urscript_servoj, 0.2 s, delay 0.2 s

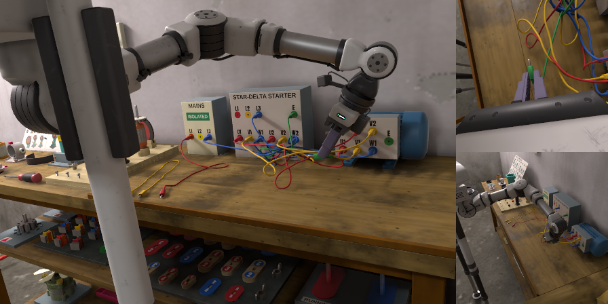R joints 25 106 110 81 75 105 8, 549 -419 101, 16 49 -86, 95 -32 0, 9. Torso joints 572. Base. Camera -287 -426 343, 93 26 -26, 24 -97 -11
servoj([0.4384, 1.8498, 1.9157, 1.4084, 1.3023, 1.8292, 0.1459])
rq_move(233)
set_torso([0.572])
set_base([0.000, 0.000, 0.0000])

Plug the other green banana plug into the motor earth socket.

servoj([0.5171, 1.8922, 1.9078, 1.3635, 1.5096, 1.7513, 0.6661])
rq_move(255)
set_base([0.000, 0.000, -0.0002])
